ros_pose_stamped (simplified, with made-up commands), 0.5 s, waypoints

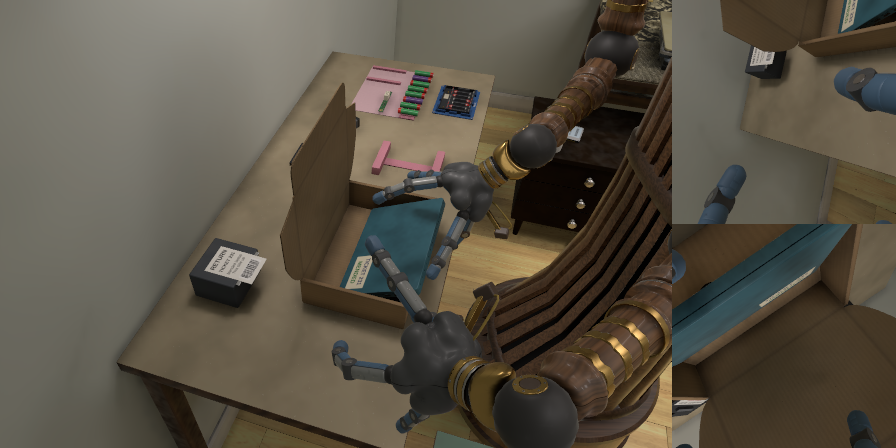R 530 122 966, 72 2 -70, 70 1 72, 195, tips 0 -110 179, 146 0 157, 0 110 179, -146 0 157. L 628 477 1098, 47 -71 -53, -87 -47 -14, 115, tips 0 68 179, 140 0 163, 0 -67 179, -146 0 157. Base. Camera 692 925 1776, 0 -71 -71, -100 1 -1
right_pose: {position: {x: 0.5297, y: 0.1215, z: 0.9656}, orientation: {x: 0.646, y: 0.656, z: 0.283, w: 0.269}}
right_gripper: {position: 0.1954}
right_thumb: {thumb_x: 0.0000, thumb_y: -0.1096, thumb_z: 0.1785}
right_index: {index_x: 0.1461, index_y: 0.0005, index_z: 0.1572}
right_middle: {middle_x: 0.0001, middle_y: 0.1097, middle_z: 0.1787}
right_ring: {ring_x: -0.1460, ring_y: 0.0001, ring_z: 0.1573}
left_pose: {position: {x: 0.6282, y: 0.4775, z: 1.0980}, orientation: {x: 0.733, y: -0.475, z: 0.447, w: 0.194}}
left_gripper: {position: 0.1148}
left_thumb: {thumb_x: 0.0000, thumb_y: 0.0676, thumb_z: 0.1789}
left_index: {index_x: 0.1401, index_y: 0.0000, index_z: 0.1627}
left_middle: {middle_x: 0.0000, middle_y: -0.0668, middle_z: 0.1785}
left_ring: {ring_x: -0.1463, ring_y: 0.0000, ring_z: 0.1571}
base: {forward: 0.0000, left: 0.0000, turn_left: 0.000}

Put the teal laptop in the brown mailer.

right_pose: {position: {x: 0.5175, y: 0.1215, z: 0.9733}, orientation: {x: 0.566, y: 0.641, z: 0.390, w: 0.341}}
right_gripper: {position: 0.1949}
right_thumb: {thumb_x: 0.0000, thumb_y: -0.1098, thumb_z: 0.1785}
right_index: {index_x: 0.1462, index_y: 0.0005, index_z: 0.1572}
right_ring: {ring_x: -0.1461, ring_y: 0.0001, ring_z: 0.1572}
left_pose: {position: {x: 0.6283, y: 0.4774, z: 1.0980}, orientation: {x: 0.733, y: -0.475, z: 0.447, w: 0.193}}
left_gripper: {position: 0.1151}
left_thumb: {thumb_x: 0.0000, thumb_y: 0.0668, thumb_z: 0.1786}
left_index: {index_x: 0.1450, index_y: 0.0000, index_z: 0.1577}
left_middle: {middle_x: 0.0000, middle_y: -0.0672, middle_z: 0.1786}
left_ring: {ring_x: -0.1462, ring_y: 0.0000, ring_z: 0.1574}
base: {forward: 0.0005, left: -0.0002, turn_left: 0.000}
